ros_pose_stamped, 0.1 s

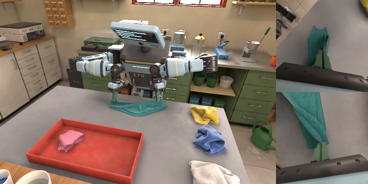R 437 -144 852, 24 -6 -97, 94 -23 24, 3. L 382 143 864, 20 16 -97, 80 54 26, 2. Base. Camera 1344 219 1476, -84 -19 -50, -23 97 2
right_pose: {position: {x: 0.4371, y: -0.1445, z: 0.8522}, orientation: {x: 0.780, y: 0.614, z: 0.075, w: 0.097}}
right_gripper: {position: 0.0026}
left_pose: {position: {x: 0.3823, y: 0.1427, z: 0.8638}, orientation: {x: 0.467, y: 0.875, z: 0.118, w: 0.052}}
left_gripper: {position: 0.0023}
base: {forward: 0.0000, left: 0.0000, turn_left: 0.000}

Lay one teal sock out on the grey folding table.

right_pose: {position: {x: 0.4245, y: -0.1428, z: 0.8340}, orientation: {x: 0.783, y: 0.605, z: 0.090, w: 0.114}}
right_gripper: {position: 0.0030}
left_pose: {position: {x: 0.3638, y: 0.1436, z: 0.8406}, orientation: {x: 0.446, y: 0.882, z: 0.141, w: 0.062}}
left_gripper: {position: 0.0007}
